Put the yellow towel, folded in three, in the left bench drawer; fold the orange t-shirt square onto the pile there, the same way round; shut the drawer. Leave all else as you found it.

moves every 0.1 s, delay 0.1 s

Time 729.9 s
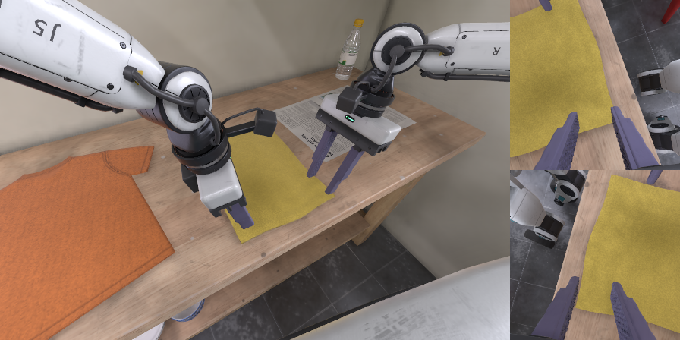C548 R536595324479597488445499583045e614520295 L495595306522597509532502405045e443479259 E482548

R503512504499506500500 L507512500500492499500e506505506
R501507502 L504507499e501503504
R500502500500501500500 L502502500500499499500e500501501
hold
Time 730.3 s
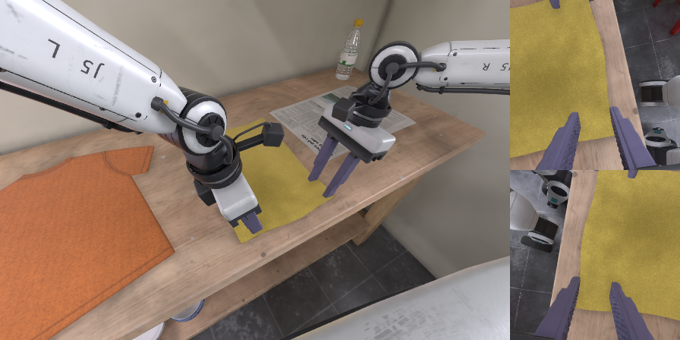C548 R537601326478597488453500588042e615522295 L498601306523597511542500409042e446481261 E482548

hold
R500503501 L499503500
R500507501 L499507500e498505505
R500510502e500507502 L500509501e497507507
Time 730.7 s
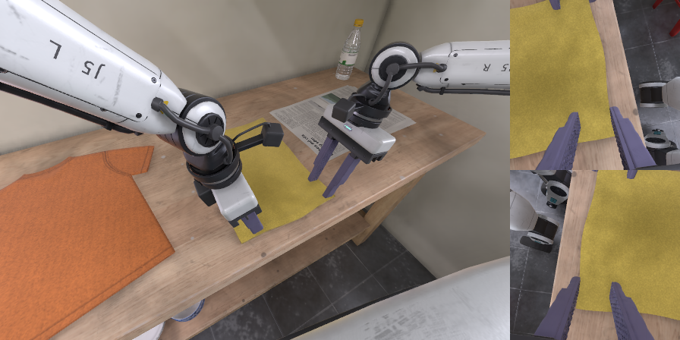C548 R537601326477597488453500588042e615522295 L498601306524597511542500409042e446481261 E482548

R500510502e501509502 L500510502e499507507
R500509502e501508501 L500510501e499506506
R500508502e500506501 L500508500e499505505
R500505501 L500504500e499503503
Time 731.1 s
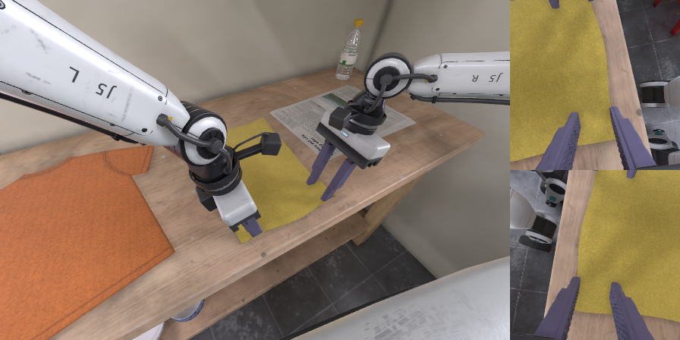C548 R537605326478597488453500588042e615525296 L498605306524597511542500409042e445484264 E482548

Le500501501
hold
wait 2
R500501500 L500502500
R500503500 L500503500
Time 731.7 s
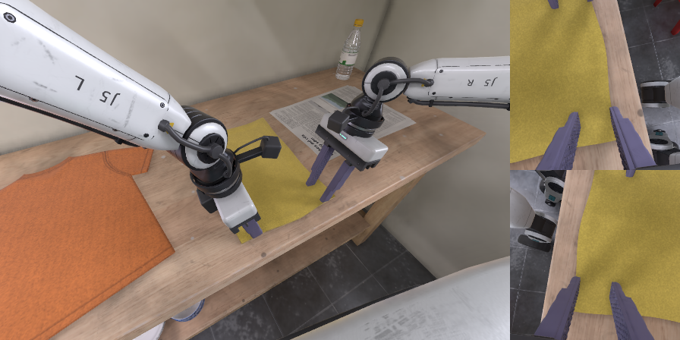C548 R537606327478597488453500588042e615526296 L498606306524597511542500409042e445485265 E482548

R500504500 L499504501
R500504500 L499503501e498503503
L500502500e498502502
Le499501501
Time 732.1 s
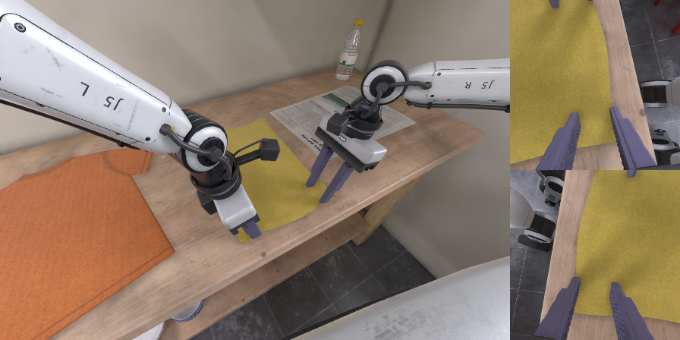C548 R537608327478597488453500588042e614526296 L497608306524597511542500409042e445486266 E482548

hold
hold
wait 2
R500502500 L500502500
R500503500 L500503500
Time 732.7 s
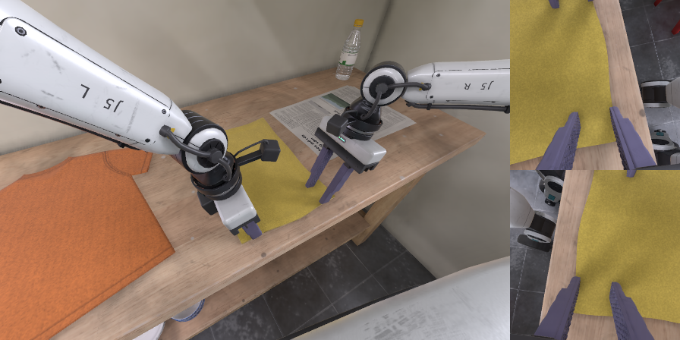C548 R537608327478597488453500588042e614526296 L498608306524597511542500409042e445486266 E482548

hold
L500502500
R500502500
hold
R500502500500500500493 L500502500500500500493
hold
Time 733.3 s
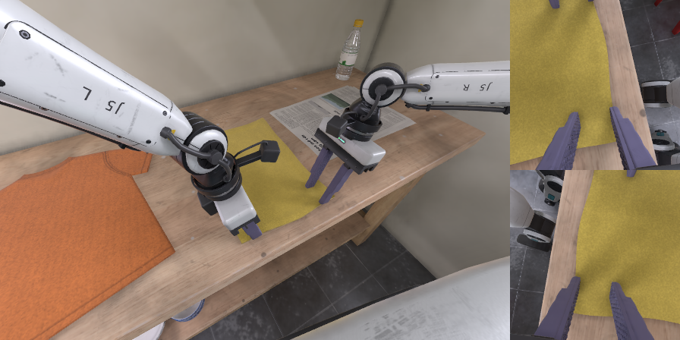C548 R537609327478597488453500588042e614526297 L498609306524597511542500409042e445487266 E482548

hold
R500501500499500500504
hold
hold
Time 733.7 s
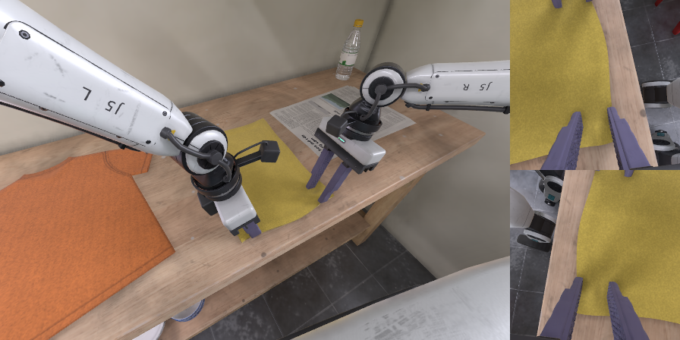C548 R537609327477597488453500588035e614526296 L498609306524596511542500409035e445487266 E482548

hold
R500502500500500500493 L500502500500500500494
hold
hold
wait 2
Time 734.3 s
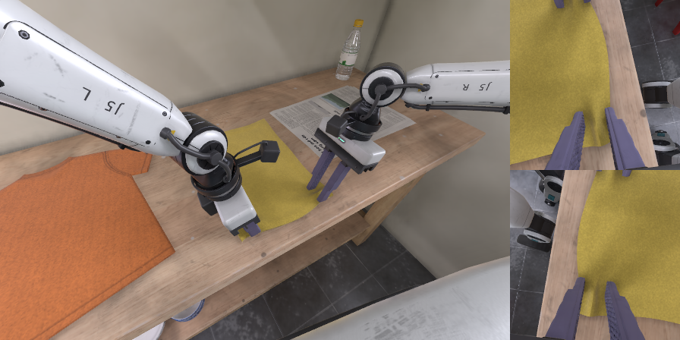C548 R537609327477597488453500588029e614526297 L498609307524596511542500409029e445487266 E482548

hold
R501502500500500500495 L500502499499500500494
hold
hold
hold
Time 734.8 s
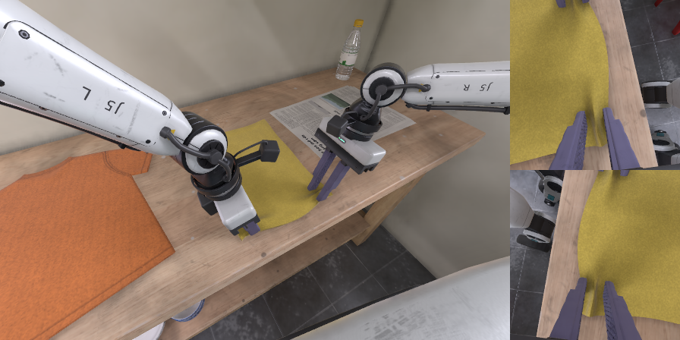C548 R537609327477597488453500588024e615526296 L498609306524596511542500409023e445487266 E482548

R501502500500500500493 L500502500500500501494
hold
hold
hold
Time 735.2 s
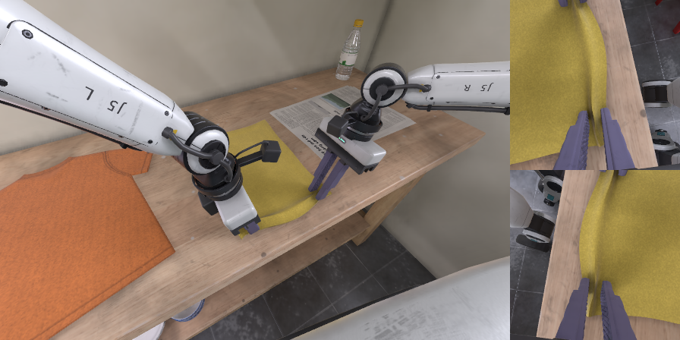C548 R537609327477597489453499588017e615526296 L498609307523597511542501409018e445487266 E482548

R500502500499500500494 L500502499500500500494
hold
hold
R501502499
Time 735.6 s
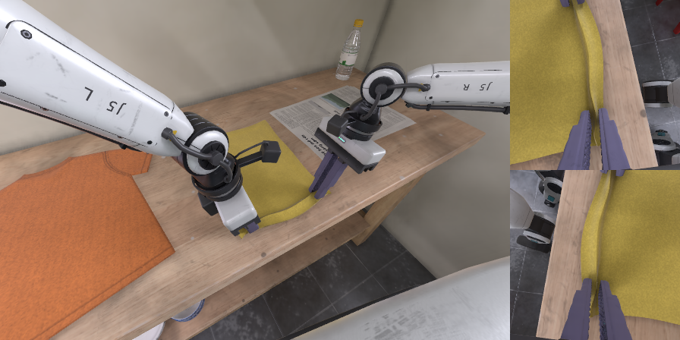C548 R537609327477597488453500588011e615526296 L498609306523597512542501409012e445486266 E482548

R501501499500500500496 L500502500499500500496
hold
hold
hold
